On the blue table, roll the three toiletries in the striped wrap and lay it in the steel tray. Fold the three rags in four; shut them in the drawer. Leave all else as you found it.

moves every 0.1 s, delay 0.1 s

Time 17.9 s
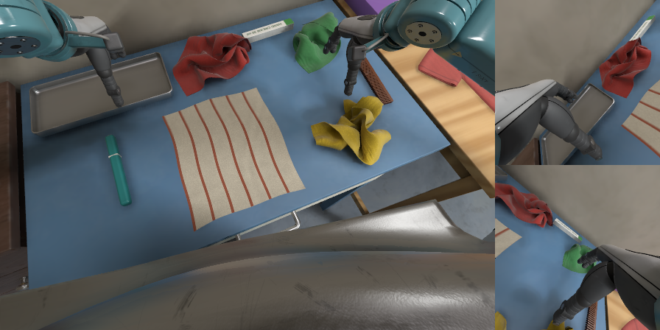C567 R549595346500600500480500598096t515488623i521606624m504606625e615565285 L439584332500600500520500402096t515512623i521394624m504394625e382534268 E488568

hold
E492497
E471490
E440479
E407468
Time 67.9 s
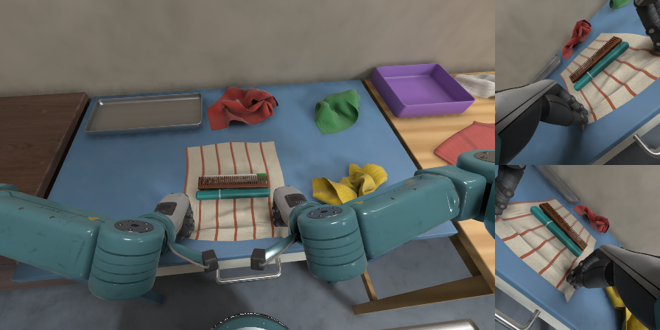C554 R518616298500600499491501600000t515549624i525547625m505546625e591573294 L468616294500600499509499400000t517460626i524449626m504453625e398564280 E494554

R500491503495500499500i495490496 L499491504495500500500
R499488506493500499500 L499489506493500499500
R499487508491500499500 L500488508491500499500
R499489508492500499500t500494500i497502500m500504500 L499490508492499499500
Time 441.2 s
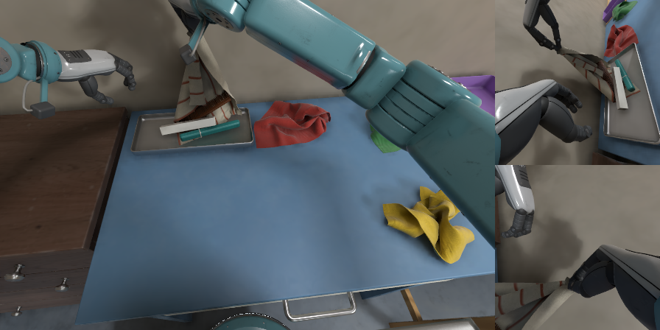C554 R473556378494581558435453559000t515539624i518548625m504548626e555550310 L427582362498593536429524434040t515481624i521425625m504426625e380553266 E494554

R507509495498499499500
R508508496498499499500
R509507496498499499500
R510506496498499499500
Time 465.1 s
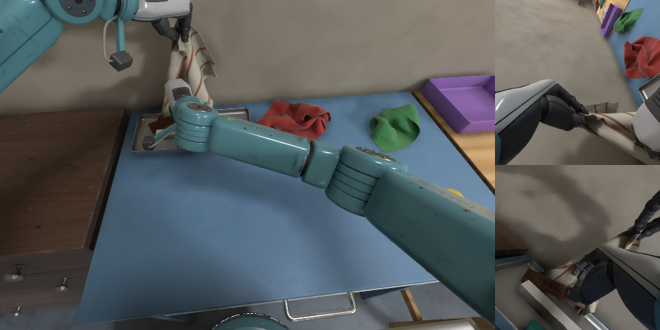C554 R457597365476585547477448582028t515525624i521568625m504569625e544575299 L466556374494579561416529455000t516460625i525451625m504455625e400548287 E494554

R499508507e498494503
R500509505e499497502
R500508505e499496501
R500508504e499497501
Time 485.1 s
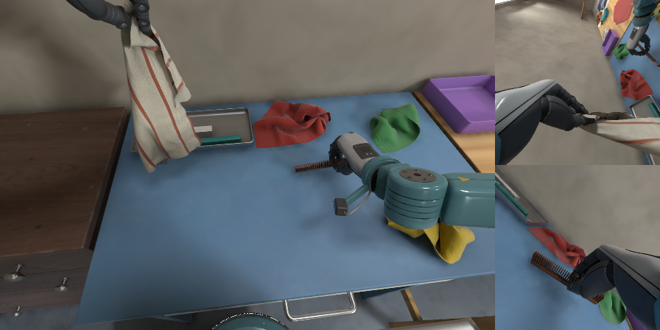C554 R552608331502593537488463592004t515537624i521556625m504556625e624555272 L467530327493577564416530456000t516460625i525451625m504455625e386533277 E494554

hold
hold
hold
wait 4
R501500500500500502500
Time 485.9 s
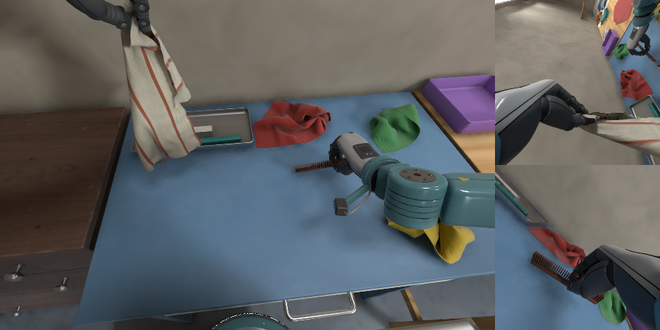C554 R552608331502593537488463592004t515537624i521556625m504556625e624555272 L467530327493577564416530456000t516460625i525451625m504455625e386533277 E494554

R501500500499499504500
R502501500499498507500
R502501501499497510500
R502501501498496512500
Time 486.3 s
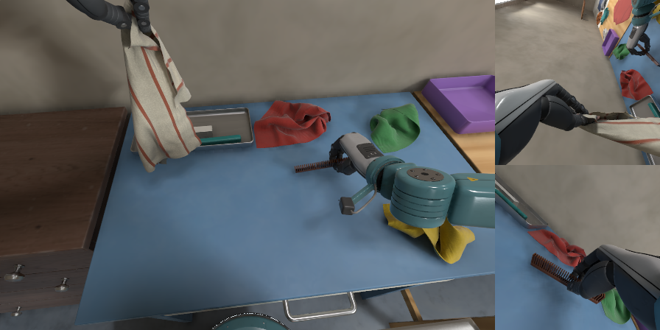C554 R552608331494593536489463592004t515537624i521556625m504556625e625553269 L467530327493577564416530456000t516460625i525451625m504455625e386533277 E494554

R502501500498496512500
R502502500499497512500
R502502500501497511500
R502503499505498508500
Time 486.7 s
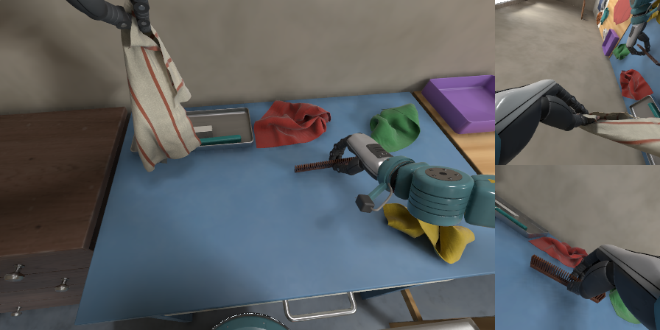C554 R552609331476591534490463592004t515537624i521556625m504556625e629551263 L467530327494577564416530456000t516460625i525451625m504455625e386533277 E494554

R501505497509499504500
R501507497511500501500
R500507497512500501500
R500507497512500501500e498508501
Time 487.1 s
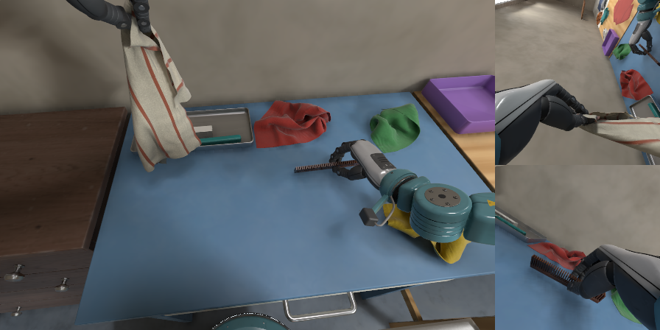C554 R553611330471584545491451587004t515537624i521556625m504556625e630552260 L467530327493577564416530456000t516460625i525451625m504455625e386533277 E494554

R500506497512500501500
R500506498511500501500
R500506498509500501500
R500504498506500501500
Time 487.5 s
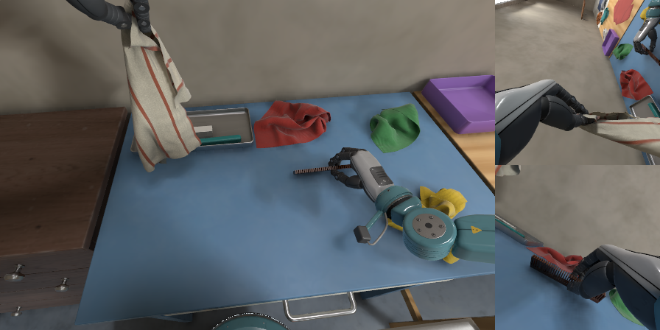C554 R553613330469575558492437577004t515537624i521556625m504556625e628556260 L467530327493577564416530456000t516460625i525451625m504455625e386533277 E494554

hold
R500500500501500500500
hold
hold
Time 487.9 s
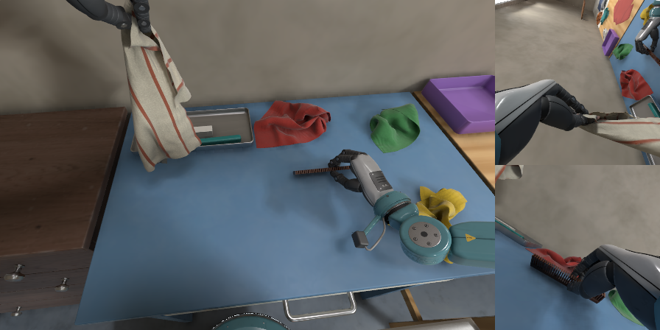C554 R553614330469573561493434575004t515537624i521556625m504556625e628558260 L467530327493577564416530455000t516460625i525451625m504455625e386533277 E494554

Rt500511496i500494498m500497499
R500499499t500503500i500499500m500499500
R500498498t500499500i500501500m500501500
R500497498t500499500i500501500m500502500
R500497498499500500500t500499500i500502500m500502500
R500497498498500500500t500498500i500503500m500503500
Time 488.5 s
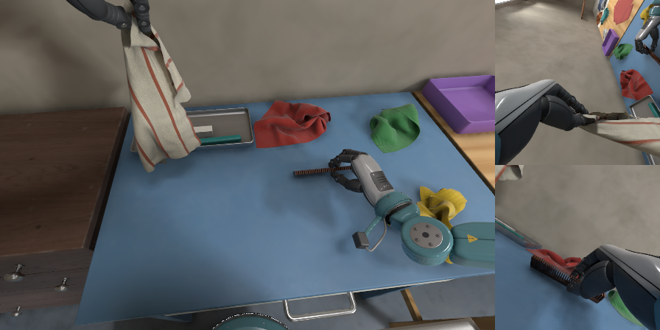C554 R553613329469573561493434575008t515535625i521558625m504558625e628558260 L467530327493577564416530456000t516460625i525451625m504455625e386533277 E494554

R501496497496500499500t500493500i500507500m500507500
R501495497494500499500t500488499i500513500m500512500
R500494497492500499500t500487499i500514500m500513500
R497492498492499499500t500491500i500509500
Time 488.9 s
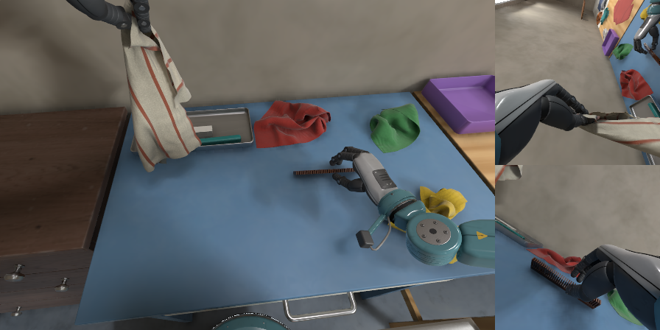C554 R553611328470576557492438578022t515529625i521565625m504565625e629555259 L467530327493577564416530456000t516460625i525451625m504455625e386533277 E494554

R491487502494496495500
R484482505495493492500
R479477508496491490500
R476475509497490489500
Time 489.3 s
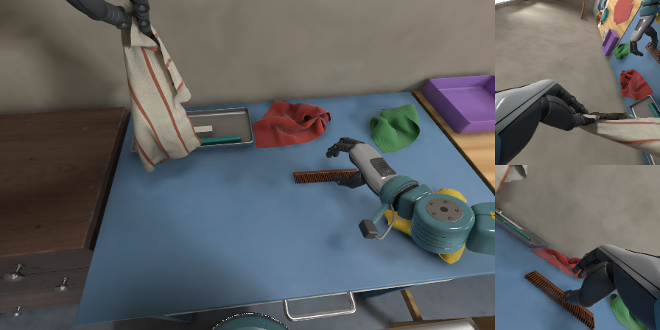C554 R549607328472583548484447583039t515520625i521574625m504574625e630552260 L467530327493577564416530455000t516460625i525451625m504455625e386533277 E494554

R473476507499491491500
R471478504502492495500
R469480501505492499500e488503521
R466482499507493503500e487506521
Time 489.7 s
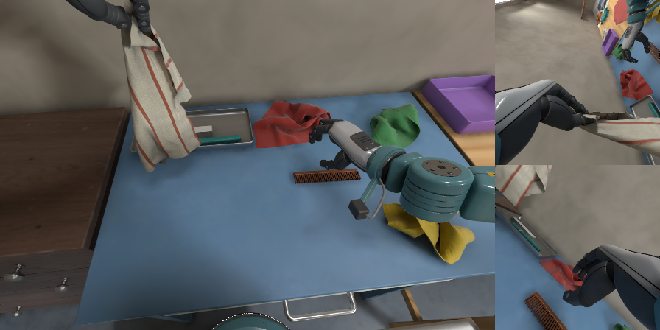C554 R538596331477587543467451581039t515519625i521574625m504574625e626551268 L467530327493577564416530455000t516460625i525451625m504455625e386533277 E494554

R464483499508494504500e484509523
R463482499508493504500
R464482499508493504500
R465483498508494505500
